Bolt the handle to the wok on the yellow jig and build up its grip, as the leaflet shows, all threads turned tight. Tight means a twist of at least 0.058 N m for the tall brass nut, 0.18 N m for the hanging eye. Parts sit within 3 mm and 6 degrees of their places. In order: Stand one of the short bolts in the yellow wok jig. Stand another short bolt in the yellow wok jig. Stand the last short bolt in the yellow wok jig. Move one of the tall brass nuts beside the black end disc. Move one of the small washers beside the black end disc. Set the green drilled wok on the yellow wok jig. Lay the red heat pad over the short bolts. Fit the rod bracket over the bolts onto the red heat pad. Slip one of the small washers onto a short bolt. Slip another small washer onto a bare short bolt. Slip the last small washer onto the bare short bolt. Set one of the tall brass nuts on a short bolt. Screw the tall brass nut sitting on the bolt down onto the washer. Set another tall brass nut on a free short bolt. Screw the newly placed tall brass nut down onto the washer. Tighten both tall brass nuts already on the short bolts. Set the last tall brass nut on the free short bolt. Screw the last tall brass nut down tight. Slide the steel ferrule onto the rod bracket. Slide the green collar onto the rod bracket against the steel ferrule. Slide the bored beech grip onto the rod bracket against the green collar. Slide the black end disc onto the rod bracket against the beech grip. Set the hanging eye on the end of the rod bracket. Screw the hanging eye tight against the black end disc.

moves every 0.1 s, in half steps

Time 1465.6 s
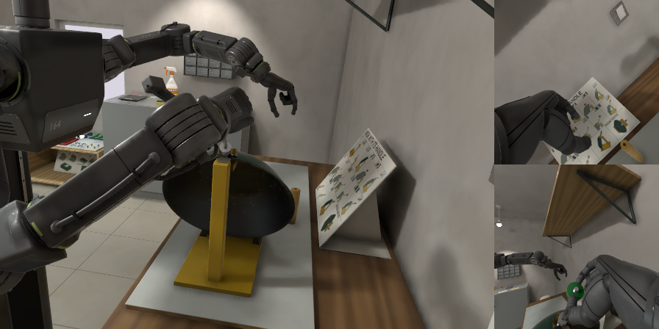C519 R489535410480542589576450541013t514521591i515555592m505537556r491534550l482534545e421571349 L528551509525597494406526522020t513483605i513438605m505463562r492467555l482467550e440510569

hold
hold
R498512511
R499524524
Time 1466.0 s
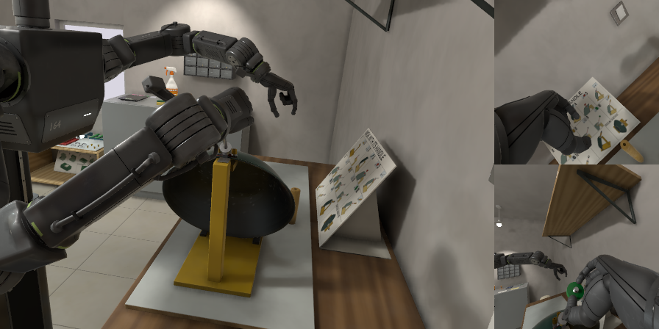C519 R489535411480542589576450541013t514521591i515555592m505537556r491534550l482534545e421571349 L528551509525597494406526522020t513483605i513438605m505463562r492467555l482467550e440510569

R501538538
R502544547t500501499i500497499
R502546549m500500501
R503548551t501501499
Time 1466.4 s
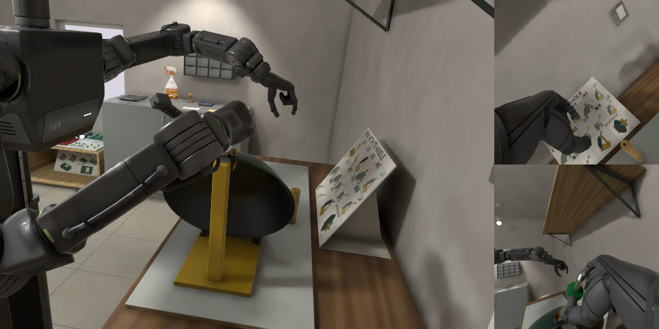C519 R490542418480542588576450541013t514521591i514555592m505537556r491534550l482534545e420575352 L528551509525597494406526522020t513483605i513438605m505463562r492467555l482467550e440510569

R503548551r500500501l501500501
R502548549
R502544547
R502540542
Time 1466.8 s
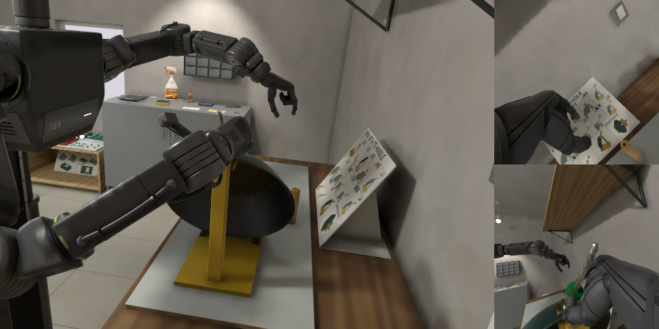C519 R491551426480542589576450541013t515521591i514555592m505537557r491534551l482534546e420579357 L528551509525597494406526522020t513483605i513438605m505463562r492467555l482467550e440510569

R501532533
R499524524
R498514516
hold
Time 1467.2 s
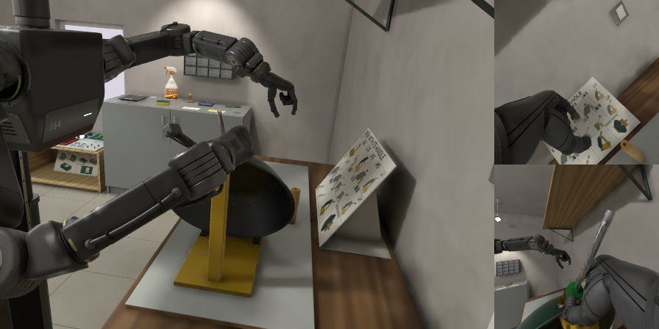C519 R491555431480542589576450541013t515521591i514555592m505537557r491534551l482534546e420582360 L528551509525597494406526522020t513483605i513438605m505463562r492467555l482467550e440510569

hold
hold
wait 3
Ri500498499
Rt500501500i500499500
